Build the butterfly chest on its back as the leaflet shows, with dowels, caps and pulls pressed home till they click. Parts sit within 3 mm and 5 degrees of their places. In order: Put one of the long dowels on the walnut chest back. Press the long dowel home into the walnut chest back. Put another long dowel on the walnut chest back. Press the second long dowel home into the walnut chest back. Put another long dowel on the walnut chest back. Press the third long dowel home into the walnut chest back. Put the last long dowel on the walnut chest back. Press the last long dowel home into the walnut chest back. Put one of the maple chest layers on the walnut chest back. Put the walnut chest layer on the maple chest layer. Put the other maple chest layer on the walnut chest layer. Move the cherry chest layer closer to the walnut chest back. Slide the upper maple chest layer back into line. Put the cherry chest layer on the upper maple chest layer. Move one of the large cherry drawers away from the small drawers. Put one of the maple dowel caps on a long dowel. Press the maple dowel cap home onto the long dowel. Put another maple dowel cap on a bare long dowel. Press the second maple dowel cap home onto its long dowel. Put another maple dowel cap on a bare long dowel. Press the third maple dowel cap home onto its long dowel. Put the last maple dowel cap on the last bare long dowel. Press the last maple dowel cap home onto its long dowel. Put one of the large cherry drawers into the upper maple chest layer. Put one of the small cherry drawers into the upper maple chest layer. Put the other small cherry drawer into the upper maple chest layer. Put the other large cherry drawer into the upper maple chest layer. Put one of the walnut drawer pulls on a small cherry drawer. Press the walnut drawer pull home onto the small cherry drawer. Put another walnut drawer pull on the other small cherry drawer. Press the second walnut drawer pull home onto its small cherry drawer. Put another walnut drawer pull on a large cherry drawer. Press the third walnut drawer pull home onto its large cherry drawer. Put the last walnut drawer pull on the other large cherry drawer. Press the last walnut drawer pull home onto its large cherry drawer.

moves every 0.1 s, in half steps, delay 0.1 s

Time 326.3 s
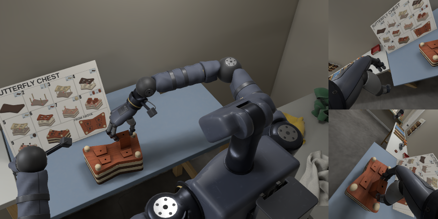C545 R461757470499600501408499460042t515516624i524572625m506575625r490543556l478542551e558707506 L405727404500600500566500425050t515486624i523421626m506420625r490459566l479461559e436715315

R502536500
R502530500
R500524500
R500516500
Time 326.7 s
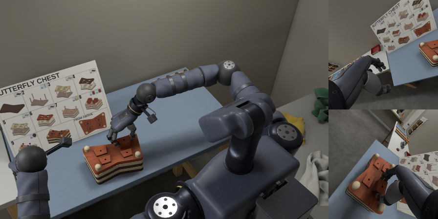C545 R461765470499600501408500460042t515516624i524572625m506575626r490543556l478542551e558710506 L405727404500600500566500425050t515486624i523421626m506420625r490459566l479461559e436715315

R500508500
hold
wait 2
Rt501507499i499497499m500496499
R500498500t501500500i500499500m500499500
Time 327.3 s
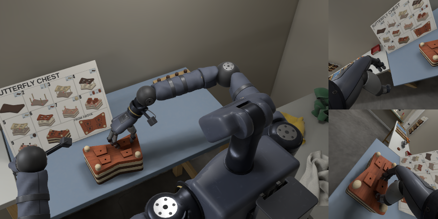C545 R461766470499600501408500460042t515516624i524572625m506575626r490543556l478542551e558711506 L405727404500600500566500425050t515486624i523421626m506420625r490459566l479461559e436715315

Rt500499500i500502500m500502500
R502496500t500498500i500503500m500503500
R502488500t499497500i500504500m500504500
R500478500t499494500i500509500m500507500r500499502l500499501
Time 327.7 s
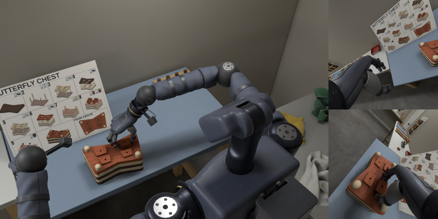C545 R461766470499600501408499460047t516514624i524574625m506577626r490543556l478542551e558711506 L405727404500600500566500425050t515486624i523421626m506420625r490459566l479461559e436715315

R500468500t500497500i500508500r500498506l501497503e500482498
R500464500500500498500t500499500i500506500r500499504l500499504e499474496
R500476500r500499503l501499503
R500492500r500499505l500501504
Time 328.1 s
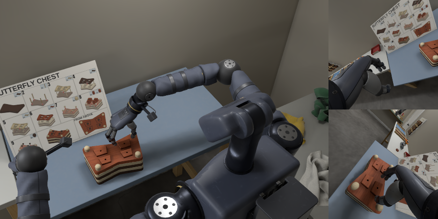C545 R461759470500600500408500460058t515510624i524583625m506583626r490541560l478540554e558707505 L405728404500600500566500425050t515486624i523421626m506420625r490459566l479461559e436715315

Rl501499504
Rr500500504l501499504
R503498504t500505500i500496500m500495500
R507488517500506500500t500513500i500488500m500488500
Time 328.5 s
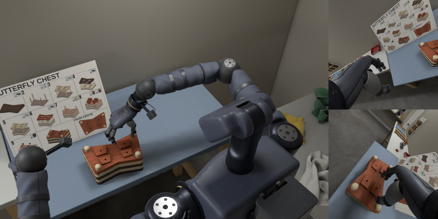C545 R461759470500600500408500460058t515510624i524583625m506583626r490540565l479539559e558706506 L405727404500600500566500425050t515486624i523421626m506420625r490459566l479461559e436715315

R512478537500516500500i500488500m500488500
R519476564498524500500t500502500i500499500m500499499
R527484587498528500500t500506499i499498500m500497499r500500499l500501499
R529490601500532500500t500502500i500497500m500497500r500500501l500501500
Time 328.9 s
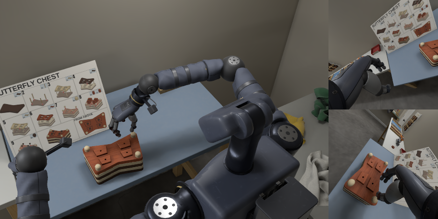C545 R464755480500600500404500472039t515520624i524574625m506574625r490540566l479539559e566704508 L405727404500600500566500425050t515486624i523421626m506420625r490459566l479461559e436715315

R530494605502534500500t500503500l500500501e547488513
R532498606500534500500t500502500m500499500r501500500l500500501e544490511
R531498604500532500500t500501500r501500500e540496510
R531500604500532500500r500500499e536500508
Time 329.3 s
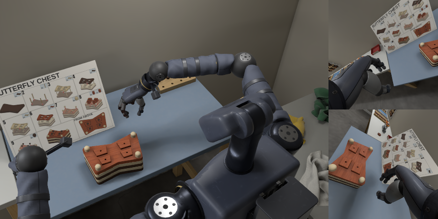C545 R471754503500600500400500497031t515524624i524570625m506570625r490540566l478539560e576703511 L405727404500600500566500425050t515486624i523421626m506420625r490459566l479461559e436715315

R530500605500534500500r499500500e529498505
R530500607500534500500m500499500
R530498605502534500500
R531500604502534500500
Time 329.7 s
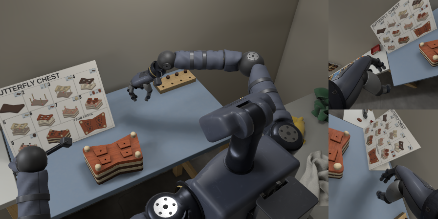C545 R478754526500600499402500522031t515524624i524570625m506570625r490540566l478539560e581704512 L405727404500600500566500425050t515486624i523421626m506420625r490459566l479461559e436715315

R531500604500532500500
R531500604500532500500e502498500
R530500605502534500500
R530502605502534500500
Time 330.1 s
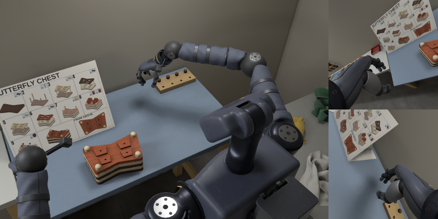C545 R484754548500600499411500545031t515524624i524570625m506570625r490540566l478539560e582704512 L405727404500600500566500425050t515486624i523421626m506420625r490459566l479461559e436715315

R531510602500534500500
R529520603500532500500
R528534597502532500500
R521552580502532500500
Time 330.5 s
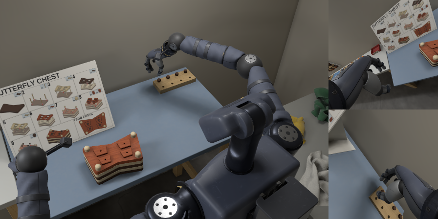C545 R491757570500600499424500566031t515524624i524570625m506570625r490540566l478539560e576709512 L405727404500600500566500425050t515486624i523421626m506420625r490459566l479461559e436715315

R516566560502530500500
R510568537502524500500e473526494
R505556517502518500500e481518497
R501532504500510500500
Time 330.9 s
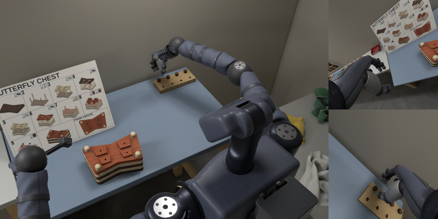C545 R494770582500600500439500579031t515524624i524570625m506570625r490540566l478539560e569715511 L405727404500600500566500425050t515486624i523421626m506420625r490459566l479461559e436715315

hold
hold
hold
hold
hold
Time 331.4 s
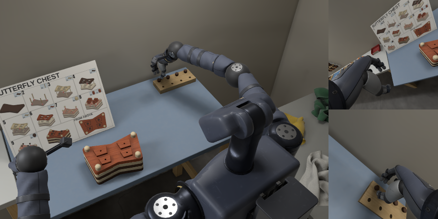C545 R494773582500600499441500581031t515524624i524570625m506570625r490540566l478539560e569716510 L405727404500600500566500425050t515486624i523421626m506420625r490459566l479461559e436715315

hold
R500516500
R500532500502500500500
R500536500
R500530500
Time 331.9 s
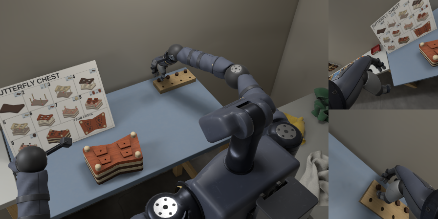C545 R494778582500600500441500581031t515524624i524570625m506570625r490540566l478539560e569718510 L405727404500600500566500425050t515486624i523421626m506420625r490459566l479461559e436715315

R500516500
hold
hold
hold
hold
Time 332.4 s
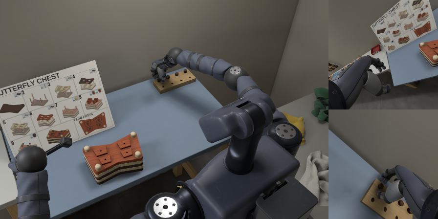C545 R494780582500600500441500581031t515524624i524570625m506570625r490540566l478539560e569719510 L405727404500600500566500425050t515486624i523421626m506420625r490459566l479461559e436715315

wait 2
Rt500504500i500495500m500496500
hold
Rt500504500i500495500m500496500
Rt500503500i500495500m500496500
Rt500503500i500495500m500496500
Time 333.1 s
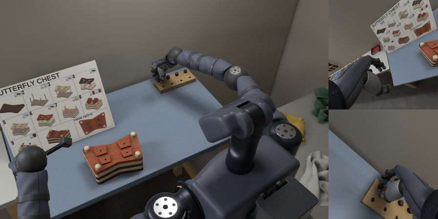C545 R494780582500600500441500581022t515528624i524564625m506565625r490540566l478539560e569719510 L405727404500600500566500425050t515486624i523421626m506420625r490459566l479461559e436715315

Rt500503500i500495500m500495500
Rt500504500i500495500m500495500
Ri500495500m500495500
Rt500499500i500499500m500495500
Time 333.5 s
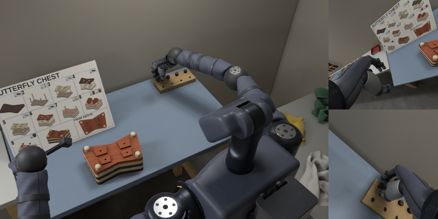C545 R494780582500600500441500581013t515531624i524559626m506559625r490540566l478539560e569719510 L405727404500600500566500425050t515486624i523421626m506420625r490459566l479461559e436715315

Rm500498500
Rt500506499i499496499m500499499l501500499
Rt501512497i499494498m500498498r500500497l501500497
hold
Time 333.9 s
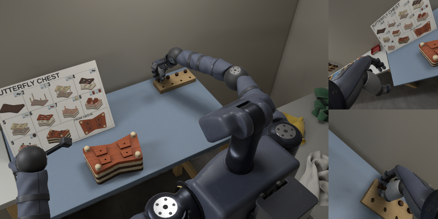C545 R494780582500600500441500581012t515531624i524558626m506558625r490540566l479539559e569719510 L405727404500600500566500425050t515486624i523421626m506420625r490459566l479461559e436715315

Ri499494498m500496498r500500497
Ri498493498r500500497l501500498
Rl501500498
Rr500500497l500500498
Rt501510497r500501497l500500498
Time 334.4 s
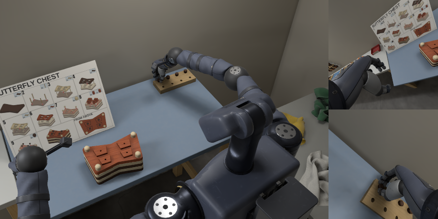C545 R494780582500600500441500581010t515532624i524558626m506558625r490540561l479540555e569719510 L405727404500600500566500425050t515486624i523421626m506420625r490459566l479461559e436715315

Rl500500498
R500494500t501511497m500495498r500501497l500501498
R500482500i499492497l500501498
R499468492r500501498
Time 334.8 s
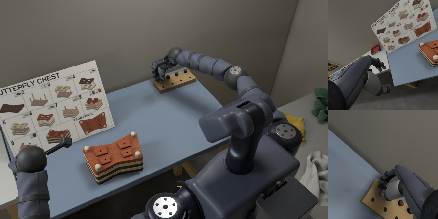C545 R494779582500600500441500581010t515533624i524558626m506558625r490541558l478540553e569719510 L405727404500600500566500425050t515486624i523421626m506420625r490459566l479461559e436715315

R496458478l500501499
R490456453t502512496r500501499l500501499
R483460424e536450506
R478468404t502513496m499495498r500502499e535444500
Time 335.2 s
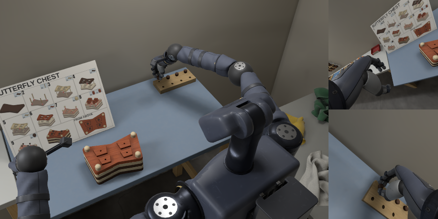C545 R492771575500600501442499581010t515532624i525557626m507557625r490542556l478541551e575710512 L405727404500600500566500425050t515486624i523421626m506420625r490459566l479461559e436715315

R476474394
R476480390498500500500
R476482392
R474484393
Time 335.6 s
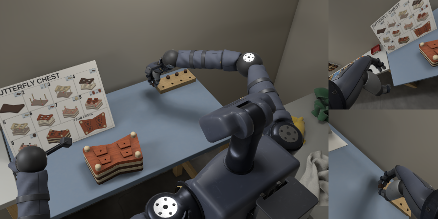C545 R487765552499600501442499581009t515533624i525557625m506557625r490543556l478542551e579701511 L405727404500600500566500425050t515486624i523421626m506420625r490459566l479461559e436715315

R474482391e488468490
R474482391e482466487
R474484391500500500500e475470486
R474484391e469474485
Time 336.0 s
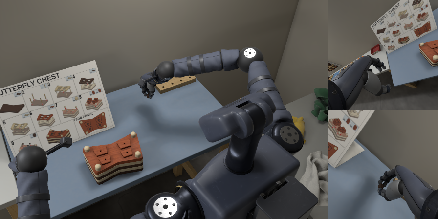C545 R482762529499600501442499581009t515533624i525557625m506557625r490543556l478542551e575695509 L405727404500600500566500425050t515486624i523421626m506420625r490459566l479461559e436715315

R474484393e465472482
R476484394498500500500
R476482392
R474484393
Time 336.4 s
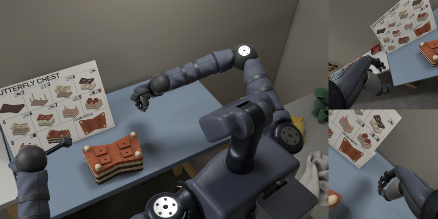C545 R476758506498600501442499581009t515533624i525557625m506557625r490543556l478542551e567690504 L405727404500600500566500425050t515486624i523421626m506420625r490459566l479461559e436715315

R474484393e446476466
R474484393500500500500e443474461
R474486391e441480459
R476492394e440486457
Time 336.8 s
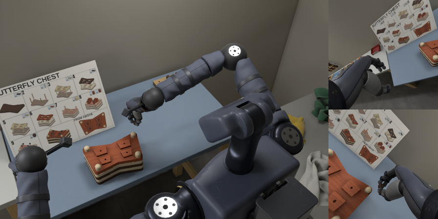C545 R470755482498600501442498581009t515533624i525557625m506558625r490543556l478542551e554685496 L405727404500600500566500425050t515486624i523421626m506420625r490459566l479461559e436715315

R477496400e442490455
R480508416e449498460
R486522439e457516475
R492522467e474524492
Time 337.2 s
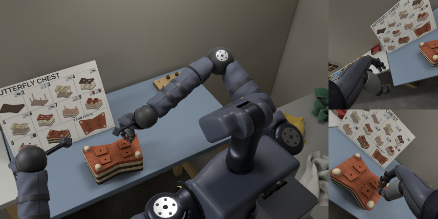C545 R466755463498600501442498581009t515533624i525557625m506558625r490543556l478542551e543685488 L405727404500600500566500425050t515486624i523421626m506420625r490459566l479461559e436715315

R498512488
R500502498500500502500
Ri497492497m500494497
hold
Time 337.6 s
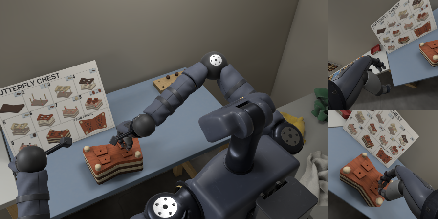C545 R465758460498600501442498581009t515533624i525557625m506558625r490543556l478542551e541687488 L405727404500600500566500425050t515486624i523421626m506420625r490459566l479461559e436715315

hold
R500500502
hold
hold
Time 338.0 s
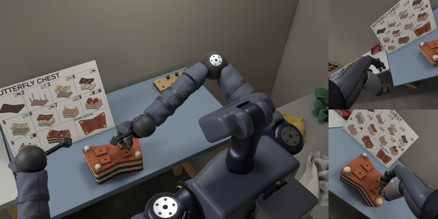C545 R465758460498600501442498581009t515533624i524557625m506557625r490543556l478542551e541687488 L405727404500600500566500425050t515486624i523421626m506420625r490459566l479461559e436715315

hold
hold
hold
R502512498503500504500e495520507
